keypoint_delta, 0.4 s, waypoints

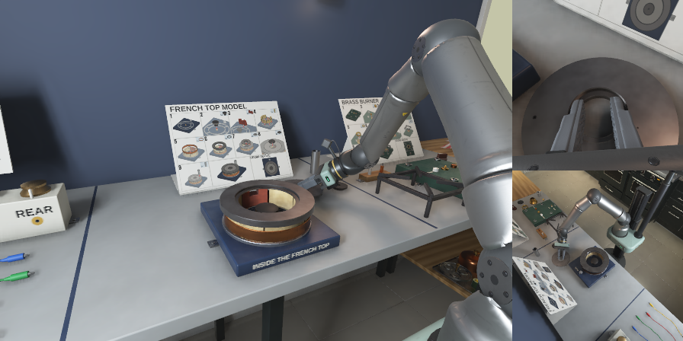R 152 360 835, -77 57 29, 35 0 94, 25. Base. Camera 1236, 0 34 94, 100 -1 0

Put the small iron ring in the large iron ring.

R500450500496500490504500510 B500500500
